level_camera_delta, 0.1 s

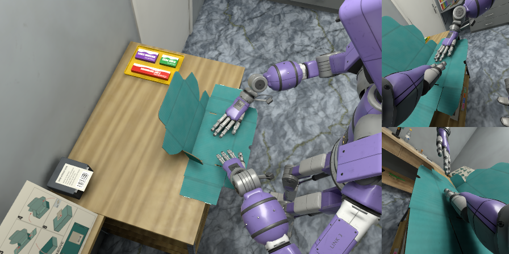R 153 1176 626, -23 95 -21, -66 -31 -68, 29, tips 55 104 75, 27 144 97, 4 153 102, -18 145 97. L 154 1086 372, 14 99 -7, 36 -11 -92, 28, tips 55 -104 74, 27 -144 96, 4 -151 105, -18 -145 97. Base. Camera 1994, -1 88 47, 100 2 0

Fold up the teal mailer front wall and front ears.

R503511505503501494485t500500500i500500498m495478518r500499501 L548517513507497507499t500500500i500499500m500500499r500500500 B500500500
